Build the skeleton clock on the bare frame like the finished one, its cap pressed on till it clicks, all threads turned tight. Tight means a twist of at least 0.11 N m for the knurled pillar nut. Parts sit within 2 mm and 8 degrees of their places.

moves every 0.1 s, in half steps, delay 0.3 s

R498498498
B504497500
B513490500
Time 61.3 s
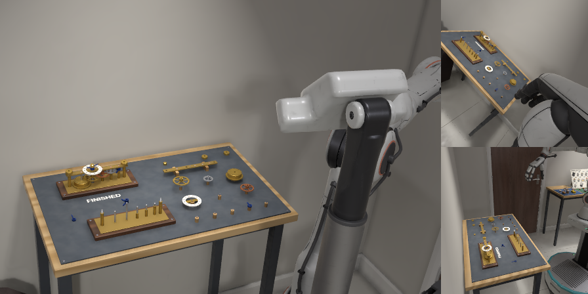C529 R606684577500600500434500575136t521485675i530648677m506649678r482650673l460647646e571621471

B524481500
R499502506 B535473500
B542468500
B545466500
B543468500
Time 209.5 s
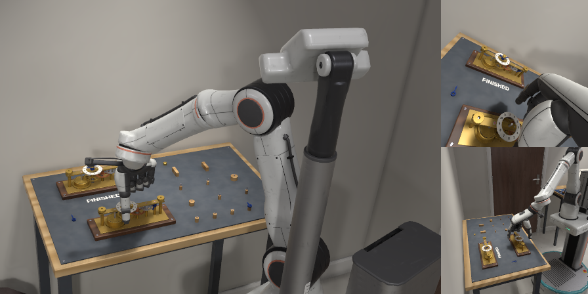C529 R455747599500600500489500599081t522496677i521634678m509562606r486557594l470555585e533626517

R577496523500520500500t500510500i500489500
R580500524500522500500t500510500i500489495
R579504522500522500500t500509498i500488487
R579506522500520498500t500509493i502488480
R580508524502520498500t500510485i502490484
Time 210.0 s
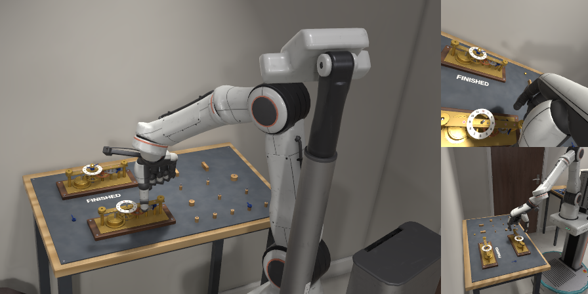C529 R472743605499600499506501600052t522515677i522613677m509562606r486557594l470555585e542623515

R580510524502522498500t501508484i502490492
R582510524500522498500t500503492i501490498
R581510522500522498500t501505492i500494500
R579512522502522498500t502510495i501495500
R577512523502522498500t502511495
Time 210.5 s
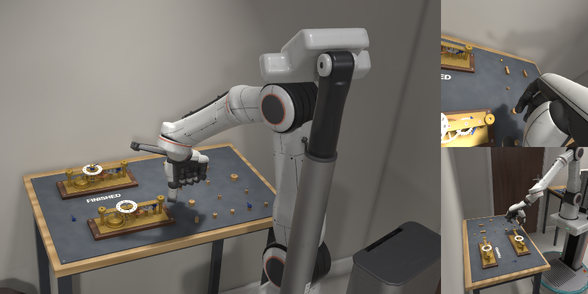C529 R492746611499600499524501597029t523529661i524596657m509562606r486557594l470555585e546622514

R577512523502522498500t501508498
R580514524502522498500
R578516525502520500500
R578516525500520500500t500501500
R577518523500520498500t500501500
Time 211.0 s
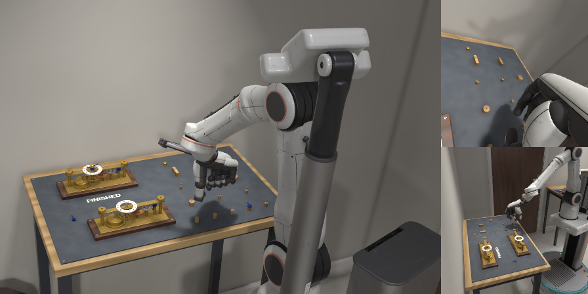C529 R515750618499600500545501589014t524541655i525590657m509562606r486557594l470555585e549622517

R575520521502522498500t500502500
R575522521502522498500t500500499i500498499m500500499r500500499l500500499
R567520520502518498500t500501500i499500500m500501500r499500500l500500499
R554522517502516498500m500501500r500500501l501500500
R541520513502512498500m500500501r500500501l500500501
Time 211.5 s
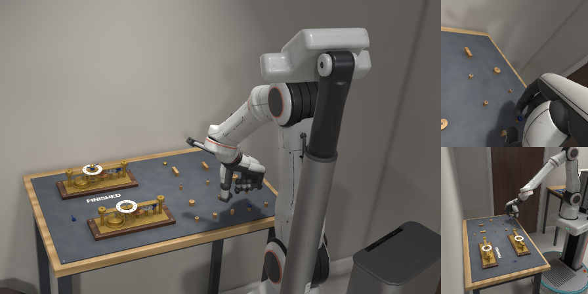C529 R534755624498600499560501580012t524543655i525590657m509562606r486557594l470555585e550623521

R526520508502508498500
R513514504i500499500
R504508501
hold
hold
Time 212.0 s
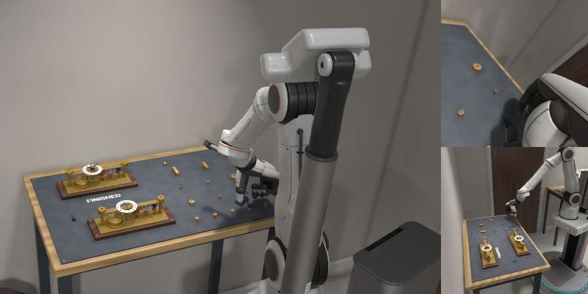C529 R546760628499600500569501572011t524543655i525590657m509562606r486557594l469555585e551625528

hold
R500508498
R500516498
R500518498
R502514498
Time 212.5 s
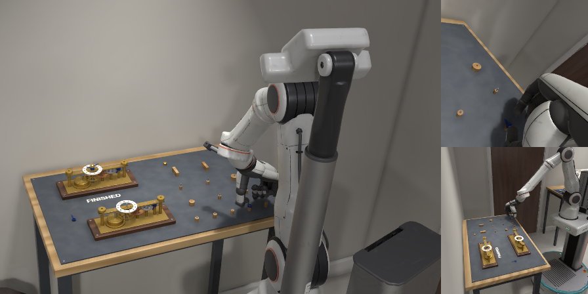C529 R546761628500600500569500572011t524544655i525590657m509562606r486557594l469555585e550625529

hold
R500500500
R500498500
hold
Rt500502500i500497500
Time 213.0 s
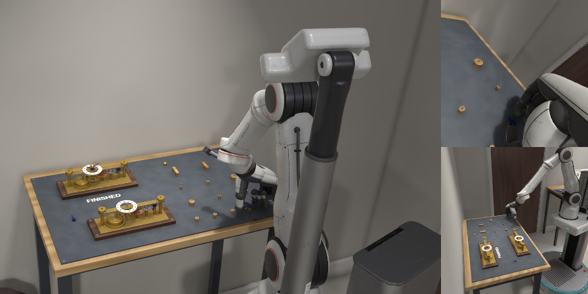C529 R546765628500600500569500573011t524544655i525590657m509562606r486557594l469555585e549626531

Rt500505500i501494500
hold
Ri501494499
Rt500502500i500494499
Rt500502500i500495500
Rt500503500i500495500
Rt500504500i501495500
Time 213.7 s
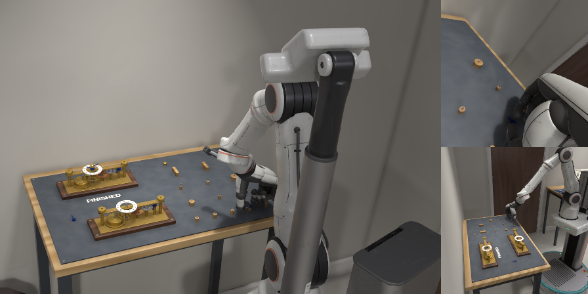C529 R546765628500600500569500573004t524548655i526584657m509562606r486557594l469555585e549626532

Rt500504500i501495500
Rt500501499i500498499l501500499
Rt501503498i501496497m500500497r500500497l501500498
Rt501505497i501494496m500499495r500500496l501501496
Rt501506497r500500496
